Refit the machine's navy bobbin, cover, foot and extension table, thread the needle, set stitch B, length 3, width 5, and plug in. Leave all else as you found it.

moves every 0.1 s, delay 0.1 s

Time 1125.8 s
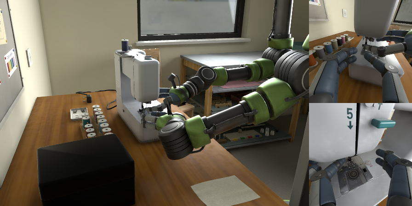C520 R493584472405531510504482598072t500455645i512544647m488544646e628551509 L495586446444511582583500556016t500517645i512484646m488484646e587538394

R511495499
R509495500
hold
hold
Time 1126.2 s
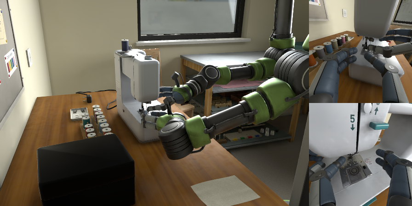C520 R496583472405531510504482598073t500455645i512544647m488544646e631550510 L495586446444511582583500556016t500517645i512484646m488484646e587538394

R501499500
hold
hold
R502499500
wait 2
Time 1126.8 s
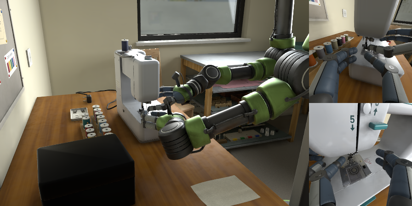C520 R496583472405531510504482598073t500455645i512544647m488544646e631550511 L495586446444511582583500556016t500517645i512484646m488484646e587538394

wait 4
R502499500
hold
hold
R502499500
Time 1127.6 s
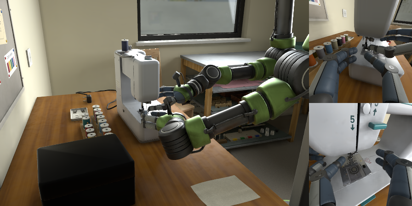C520 R497583472405531510504482598073t500455645i512544647m488544646e631550511 L495586446444511582583500556016t500517645i512484646m488484646e587538394

hold
hold
hold
hold
R502499500
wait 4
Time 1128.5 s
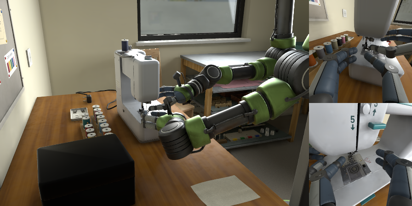C520 R497583472405531510504482598073t500455645i512544647m488544646e632550511 L495586446444511582583500556016t500517645i512484646m488484646e587538394

hold
R505498502
R509498504t500501500i500499500m500499500
R511498506500499500500
R511498506500497500500
R510498506500495500500t500505500i500497500m500497500
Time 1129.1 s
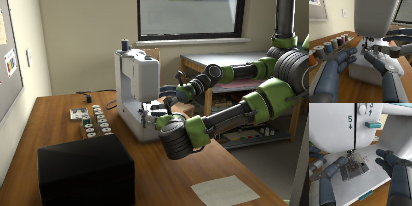C520 R499582473405531509504482598071t500455645i512544647m488544646e634550511 L495586446444511582583500556016t500517645i512484646m488484646e587538394

R508499505500493501500t500504500i500497500m500496500
R504500507499490501500t500505500i500496500m500496500
R501501509499487501500t500511499i500491500m500491500
R497501511498485501500t500501500i500499500m500499500
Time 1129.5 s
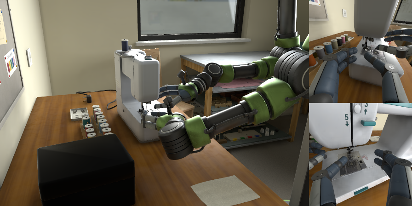C520 R501582475405531502496482598063t500460645i512540647m488540646e637549511 L495586446444511582583500556016t500517645i512484646m488484646e587538394

R496500511498484501500t500508499i500494499m500493499
R495500511497484501500t500500501i500497500m500498500
R495500511497484501500t500506500i500495500m500496500
R493501511497483502500t500500501
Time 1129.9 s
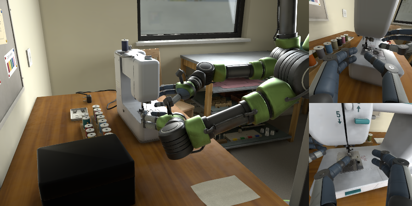C520 R500583477406530485479484597051t500466645i512535646m488534646e635550507 L495586446444511582583500556016t500517645i512484646m488484646e587538394

R492502510496482502500t500505499i500497500m500496500
R490501510495482502500t500511498i500491499m500491499
R489501510495482501500t500503500i500495500m500496500
R489502510495482501500t500503500m500497500
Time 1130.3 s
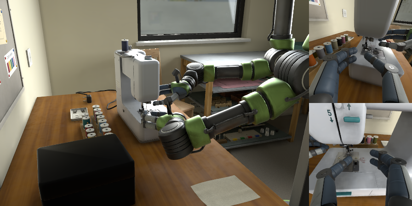C520 R497584480410527466462488592037t500474644i512528646m488528646e627551505 L495586446444511582583500556016t500517645i512484646m488484646e587538394

R490502509495483501500t500497501m500500501
R493501507497487501500
hold
hold
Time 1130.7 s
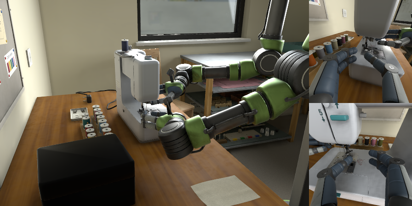C520 R494584482417524450447491584038t500472645i512527646m488528647e615551506 L494586446444511582583500556016t500517645i512484646m488484646e587538394

hold
R501499500500500500500
hold
hold
R510497508498502502500 L503499502500497501500t500502500i500497500m500498500
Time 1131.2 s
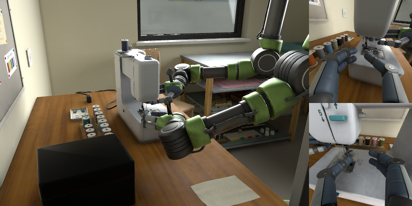C520 R494584483418524449446491583039t500472645i512527646m488528647e613551507 L495586446444511582583500556016t500517645i512484646m488484646e587538394

R521495517497503504500 L505499504500494502500t500505500i500495500m500495500
R530493525496504506500 L508499507500491502500
R533490530497505507500t500498500i500501500m500501500 L509498507500490502500t500504500i500496500m500496500
R529485537499505509500 L509498508500489502500t500504500i500496500m500496500
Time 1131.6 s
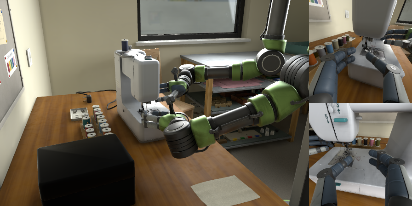C520 R500583488415519451448492585039t500472645i512527646m488528647e618551506 L495586447439510579579501561025t500522645i512480646m488480646e592541395

R523478545502505510500t500498500i500502500m500502500 L508499508499489503500t500504500i500495500m500496500
R518473552504505512500 L506499508499490502500t500504500m500496500
R516472555506505512500 L505499508499490502500t500504500i500495500m500496500
R510474550506505511500 L505499509499490502500
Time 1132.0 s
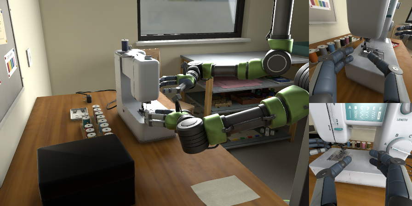C520 R507576502411511455454485588042t500470645i512529646m488529647e624551503 L497586449431509572572504569034t500526645i512475646m488475646e602545397

R504478543506504510500 L505499509499490502500t500504500i500496500m500496500
R498481537506503509500 L505499510498491502500
R495482535506503508500 L504499510498491502500t500504500i500497500m500496500
R494482534506503507500 L503499510498491502500t500502500
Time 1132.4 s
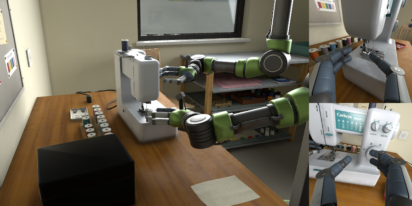C520 R508569516409504460460474588043t500470645i512529646m488529647e622551503 L498586452424509564564506576042t500530645i512471646m488471646e609548398

R494483532506503507500 L504499509498491502500
R496487523 L503499506499493501500
R499493513503502503500
R500496505
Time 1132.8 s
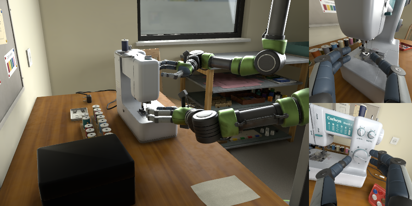C520 R507565525407500462464467587043t500470645i512529646m488529647e618551506 L499586455418509557557509582045t500532645i512469646m488469646e615549399

L501499500
hold
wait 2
Rt500497501i500503501m500503501
Rt500487503i500513503m500513503
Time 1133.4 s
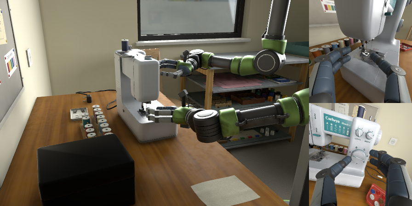C520 R506564526407500463465466587043t500469645i512529646m488530647e618551506 L499586455418509556557508582046t500532645i512469646m488469646e616549399

Rt500475504i500526503m500528503
Rt500463500i500536500m500533500
Rt500471498i500532497m500531497
Rt500480496
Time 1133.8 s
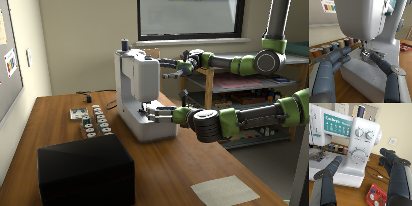C520 R506564526407500463465466587105t500438649i512560650m488560650e618551506 L499586455418509556557508582046t500532645i512469646m488469646e616549399

hold
hold
hold
Rt500508500i500492500m500492500
Rt500512500i500488500m500489500
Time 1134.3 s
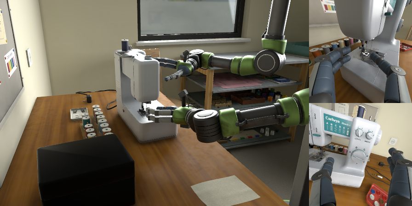C520 R506564526407500463465466587126t500425646i512574647m488573647e618551506 L499586455418509556557508582046t500532645i512469646m488469646e616549399

Rt500511500i500489500m500490499
Rt500510499i500490499m500491499
Rt500511499i500489499m500490499
Rt500511500i500489500m500489500
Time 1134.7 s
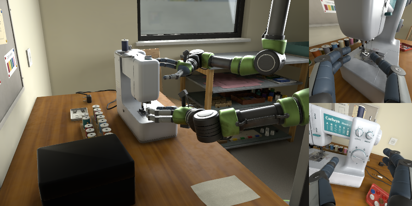C520 R506564526407500463465466587104t500439646i512560647m488560647e618551506 L499586455418509556557508582046t500532645i512469646m488469646e616549399

Rt500512500i500488500m500488500
Rt500513500i500487500m500488500
Rt500512500i500488500m500488500
Rt500512500i500488500m500488500
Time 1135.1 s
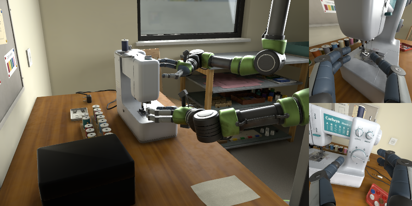C520 R506564526407500463465466587075t500453645i512545647m488546647e618551506 L499586455418509556557508582046t500532645i512469646m488469646e616549399

Rt500512500i500488500m500488500
Rt500512500i500488500m500488500
Rt500512500i500488500m500488500
Rt500512500i500488500m500488500
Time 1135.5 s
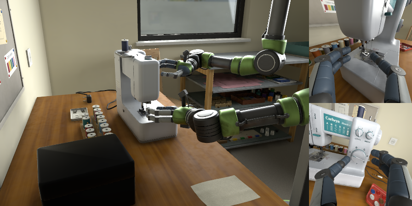C520 R506564526407500463465466587046t500468646i512531647m488532647e618551506 L499586455418509556557508582046t500532645i512469646m488469646e616549399

Rt500512500i500488500m500488500
Rt500503499i500498499m500498499
Rt500509497i500493498m500492498
Rt500502500i500499500m500499500
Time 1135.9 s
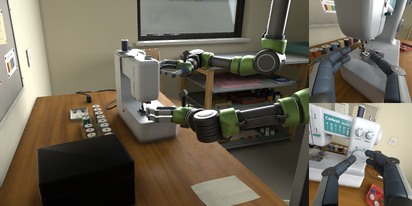C520 R506564526407500463465466587021t500481645i512519647m488520647e618551506 L499586455418509556557508582046t500532645i512469646m488469646e616549399

Rt500509498i500493499m500493499
Rt500513495i500489497m500489497
Rt500499500i500500501m500499500
Rt500494503i500503502m500502502
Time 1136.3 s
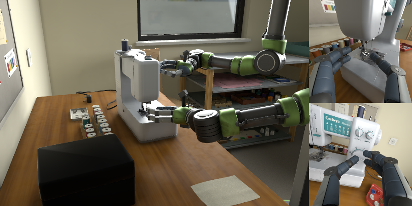C520 R506564526407500463465466587005t500490643i512512645m488513645e618551506 L499586455418509556557508582046t500532645i512469646m488469646e616549399

R501500500501500501500i500505502
R500501499503500502500t500496502m500502501
R499502499506500503500
R498502498509500504500
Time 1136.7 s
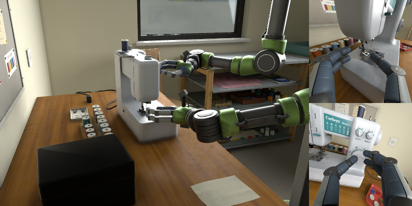C520 R506564526407500463465465587013t500484645i512515647m488515647e618551506 L499586455418509556557508582046t500532645i512469646m488469646e616549399

R497503498511500505500
R497504498514500505500
R496505497517500506500
R496506497519500508500
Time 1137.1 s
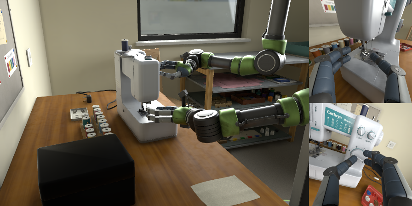C520 R505565525407499463467456584014t500484645i512515647m488515647e618551506 L499586455418509556557508582046t500532645i512469646m488469646e616549399

R495506497521500509500
R494507497522500509500
R494507496523500509500
R494507496523500509500
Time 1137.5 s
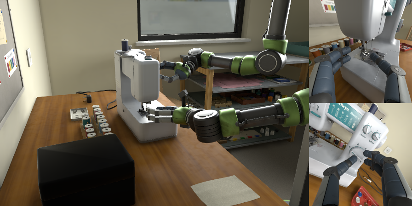C520 R503568525407499463472435571014t500484646i512515647m488515647e618551505 L499586455418509556557508582046t500532645i512469646m488469646e616549399

R494507496523500510500
R495507496523500510500
R495507496522500509500
R495506497521501508500
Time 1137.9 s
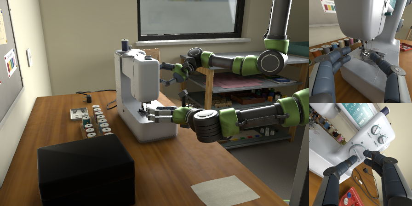C520 R501570524407499463480417552014t500484646i512515647m488515647e620551504 L499586455418509556557508582046t500532645i512469646m488469646e616549399

R495505498518501507500
R496504498516501506500
R497504498513500505500
R498503498510500504500
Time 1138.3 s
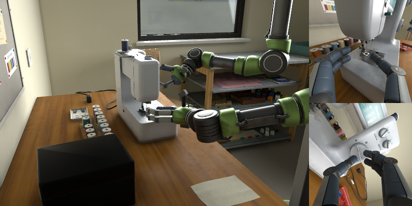C520 R499572523407500463487407534014t500484646i512515647m488515647e622551503 L499586455418509556557508582046t500532645i512469646m488469646e616549399

R499502499507500503500
R500501499504500502500
hold
hold
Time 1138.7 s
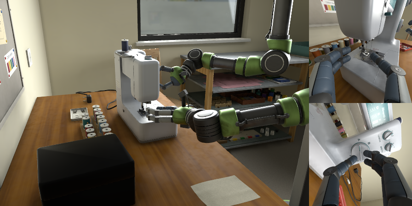C520 R499573523407500463490404525014t500484646i512515647m488515647e622551503 L499586455418509556557508582046t500532645i512469646m488469646e616549399

hold
R496499498
R491499496
R487499494
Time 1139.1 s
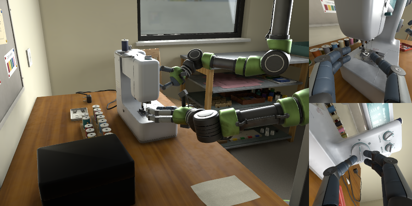C520 R498573522407500463491403524014t500484646i512515647m488515647e622551503 L499586455418509556557508582046t500532645i512469646m488469646e616549399

R486499493
R490499495
hold
hold
